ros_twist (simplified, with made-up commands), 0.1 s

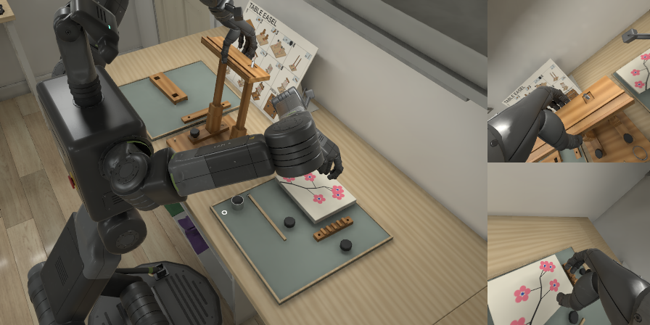R 499 -255 1010, -1 0 -100, 50 -87 0, 48, tips 15 15 125, 24 79 125, 6 78 125, -10 40 66, -21 39 59. L 439 85 1205, -21 2 -98, -98 -1 21, 66, tips 15 -7 125, 21 -88 126, 4 -88 125, -12 -88 122, -28 -84 109. Base. Camera -138 -875 1887, 38 61 -70, 85 -53 0

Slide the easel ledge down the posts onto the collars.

right_twist: {linear: {x: 0.000, y: 0.000, z: 0.000}, angular: {x: 0.00, y: 0.00, z: 0.00}}
right_gripper: {position: 0.049}
right_thumb: {thumb_x: 0.000, thumb_y: 0.000, thumb_z: 0.000}
right_index: {index_x: 0.000, index_y: 0.000, index_z: 0.000}
right_middle: {middle_x: 0.000, middle_y: 0.000, middle_z: 0.000}
right_ring: {ring_x: 0.000, ring_y: 0.000, ring_z: 0.000}
right_little: {little_x: 0.000, little_y: 0.000, little_z: 0.000}
left_twist: {linear: {x: -0.010, y: 0.001, z: -0.053}, angular: {x: 0.00, y: 0.00, z: 0.00}}
left_gripper: {position: 0.051}
left_thumb: {thumb_x: 0.000, thumb_y: 0.000, thumb_z: 0.000}
left_index: {index_x: 0.000, index_y: 0.000, index_z: 0.000}
left_middle: {middle_x: 0.000, middle_y: 0.000, middle_z: 0.000}
left_ring: {ring_x: 0.000, ring_y: 0.000, ring_z: 0.000}
left_little: {little_x: 0.000, little_y: 0.000, little_z: 0.000}
cmd_vel: {linear: {x: 0.000, y: 0.000}, angular: {z: 0.00}}
